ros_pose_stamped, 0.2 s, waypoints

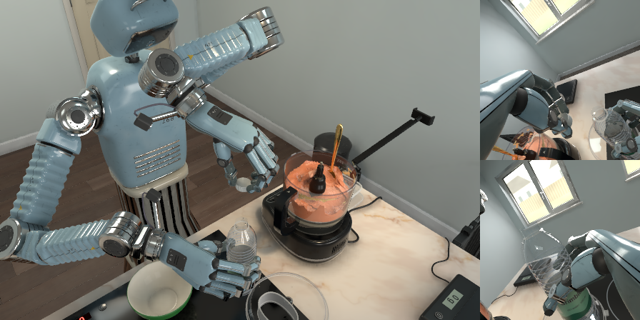R 562 -55 1116, -1 92 -40, 100 4 5, 58, tips 16 48 128, 25 122 127, 7 123 128, -11 123 122, -28 118 106. L 522 -23 1269, -1 0 -100, -86 -51 1, 22, tips 16 -72 128, 25 -110 127, 6 -111 128, -11 -106 122, -28 -108 106. Camera 932 -358 1712, -62 50 -60, 63 78 0
right_pose: {position: {x: 0.5623, y: -0.0549, z: 1.1158}, orientation: {x: -0.570, y: -0.612, z: -0.395, w: 0.380}}
right_gripper: {position: 0.0584}
right_thumb: {thumb_x: 0.0161, thumb_y: 0.0478, thumb_z: 0.1281}
right_index: {index_x: 0.0247, index_y: 0.1223, index_z: 0.1274}
right_middle: {middle_x: 0.0069, middle_y: 0.1232, middle_z: 0.1277}
right_ring: {ring_x: -0.0114, ring_y: 0.1228, ring_z: 0.1224}
right_little: {little_x: -0.0276, little_y: 0.1181, little_z: 0.1064}
left_pose: {position: {x: 0.5221, y: -0.0234, z: 1.2687}, orientation: {x: 0.868, y: -0.497, z: -0.003, w: 0.003}}
left_gripper: {position: 0.0224}
left_thumb: {thumb_x: 0.0164, thumb_y: -0.0716, thumb_z: 0.1281}
left_index: {index_x: 0.0245, index_y: -0.1096, index_z: 0.1272}
left_middle: {middle_x: 0.0061, middle_y: -0.1114, middle_z: 0.1276}
left_ring: {ring_x: -0.0111, ring_y: -0.1058, ring_z: 0.1224}
left_little: {little_x: -0.0277, little_y: -0.1080, little_z: 0.1060}

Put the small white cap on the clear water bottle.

right_pose: {position: {x: 0.5624, y: -0.0552, z: 1.1161}, orientation: {x: -0.570, y: -0.612, z: -0.395, w: 0.379}}
right_gripper: {position: 0.0436}
right_thumb: {thumb_x: 0.0161, thumb_y: 0.0589, thumb_z: 0.1281}
right_index: {index_x: 0.0243, index_y: 0.1115, index_z: 0.1264}
right_middle: {middle_x: 0.0068, middle_y: 0.1161, middle_z: 0.1265}
right_ring: {ring_x: -0.0112, ring_y: 0.1211, ring_z: 0.1222}
right_little: {little_x: -0.0275, little_y: 0.1179, little_z: 0.1064}
left_pose: {position: {x: 0.5355, y: -0.0351, z: 1.2692}, orientation: {x: 0.903, y: -0.429, z: 0.000, w: 0.001}}
left_gripper: {position: 0.0073}
left_thumb: {thumb_x: 0.0171, thumb_y: -0.0783, thumb_z: 0.1264}
left_index: {index_x: 0.0238, index_y: -0.1045, index_z: 0.1263}
left_middle: {middle_x: 0.0061, middle_y: -0.1076, middle_z: 0.1266}
left_ring: {ring_x: -0.0111, ring_y: -0.1056, ring_z: 0.1224}
left_little: {little_x: -0.0276, little_y: -0.1083, little_z: 0.1060}
